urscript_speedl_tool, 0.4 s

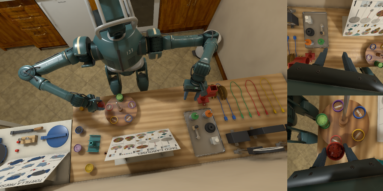R -320 977 310, 39 91 16, 37 0 -93, 53. L 248 779 286, -3 94 -33, -100 0 10, 48. Base. Camera 1920, -2 93 36, 100 2 0

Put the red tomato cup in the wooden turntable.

speedl(in_tool([0.033, 0.000, 0.095, 0.00, 0.00, 0.00]), a=5) # right
rq_move(139) # right
speedl(in_tool([0.000, 0.000, 0.000, 0.00, 0.00, 0.00]), a=5) # left
rq_move(144) # left
set_base([0.000, 0.000, 0.000])
